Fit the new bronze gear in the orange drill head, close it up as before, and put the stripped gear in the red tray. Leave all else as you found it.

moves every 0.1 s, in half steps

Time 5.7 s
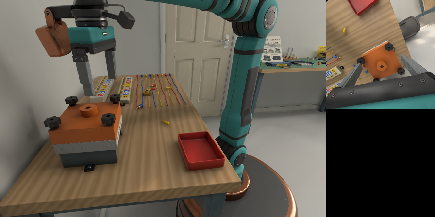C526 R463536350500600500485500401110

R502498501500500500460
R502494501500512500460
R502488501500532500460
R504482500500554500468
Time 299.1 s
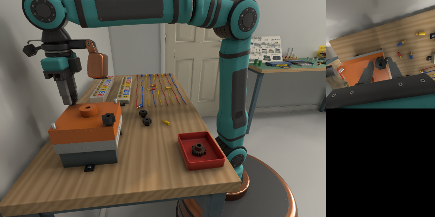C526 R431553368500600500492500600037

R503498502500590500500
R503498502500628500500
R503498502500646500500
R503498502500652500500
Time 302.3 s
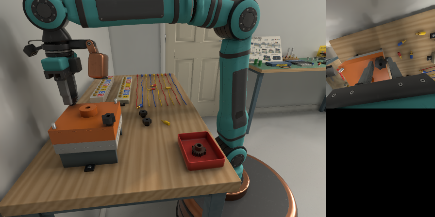C526 R431553368500600500492500600040

R501498503500590500500
R502498501500632500500
R502500501500648500500
R502500501500654500500
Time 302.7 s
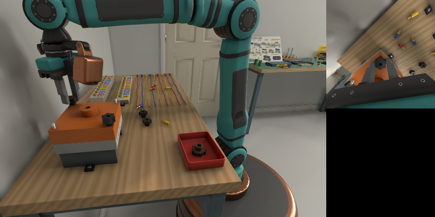C526 R431553368500600500544500590030

R502500501500654500500
R501500503500654500500
R501500503500654500500
R501500503500656500500
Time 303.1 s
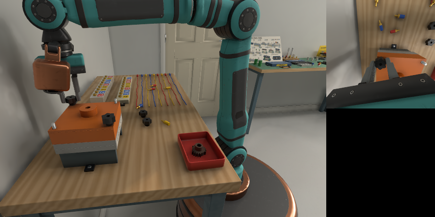C526 R431554368500600500595500530030

R501500503500648500500
R502500501500610500500
R502500501500566500500
hold
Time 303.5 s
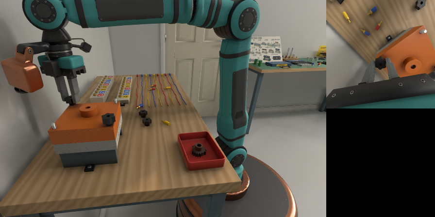C526 R431554368500600500594500466030

hold
hold
hold
R502500501500454500511
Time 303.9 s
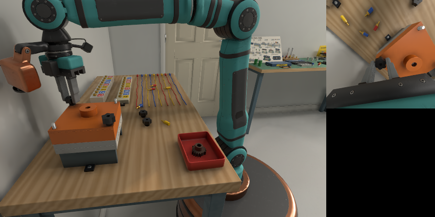C526 R431554368500600500592500462030

R502500501500408500500
R503498502500368500500
R503496502500352500500
R502496504500348500500
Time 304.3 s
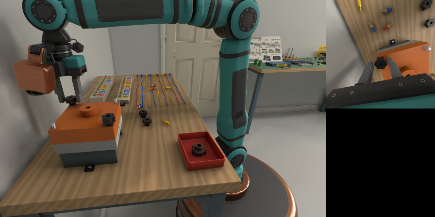C526 R431554368500600500600500505041

R501496503500346500500
R501498503500344500500
R502496501500344500500
R503498502501344498500
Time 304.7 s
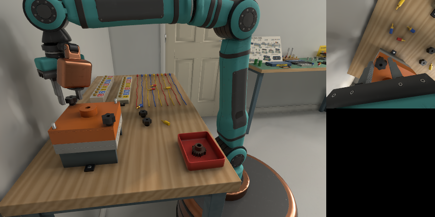C526 R431554368500600500557500582041

R503496502501352498500
R503498502501390498500
R502496501500434500500
hold
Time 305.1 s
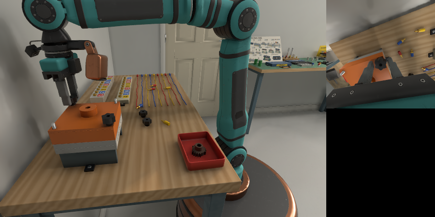C526 R431554368500600500499500600041

hold
hold
hold
R503498502500546500460
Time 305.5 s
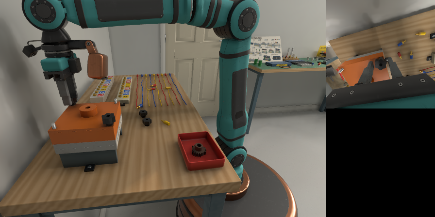C526 R431554368500600500492500600040

R503498502500592500500
R503498502500632500500
R503498502500648500500
R503498502500654500500
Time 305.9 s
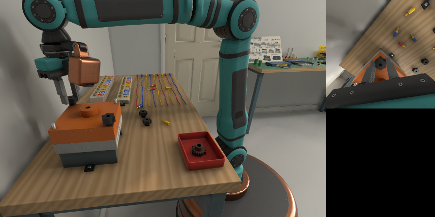C526 R431554368500600500544500590029

R503500502500654500500
R503500502500656500500
R504500500500656500500
R503500499500656500500
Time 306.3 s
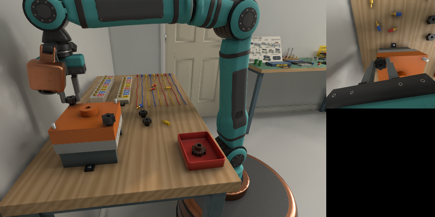C526 R431554368500600500598500520029

R503500499500648500500
R503500499500610500500
hold
R502500501500528500500
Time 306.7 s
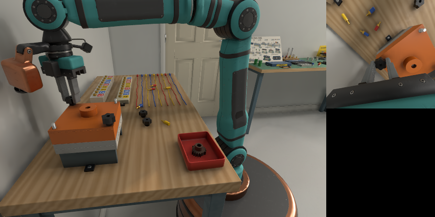C526 R431554368500600500593500464029

hold
hold
hold
R503500499500454500511
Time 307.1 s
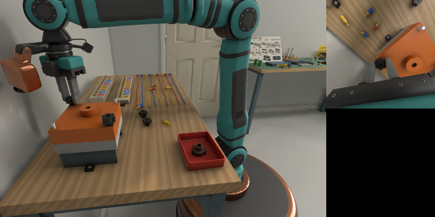C526 R431554368500600500592500462033

R503500499500408500500
R502498501500368500500
R503496502500352500500
R502496504500346500500
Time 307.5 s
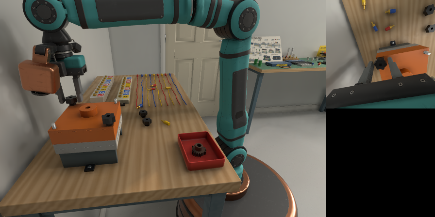C526 R431554368500600500597500525040

R502496501500346500500
R502496501500344500500
R502496501500344500500
R502496501500344500500
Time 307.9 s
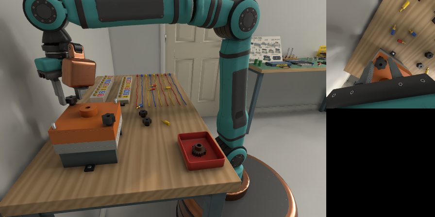C526 R431554368500600500557500582040

R503496502500352500500
R503498502500390500500
hold
R502498501
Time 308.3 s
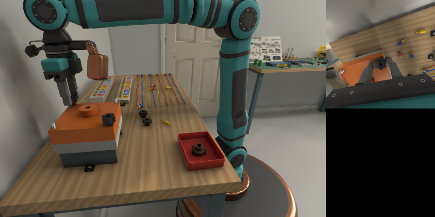C526 R431554368500600500495500600040

hold
hold
hold
R502496504500544500460
R502496504500590500500
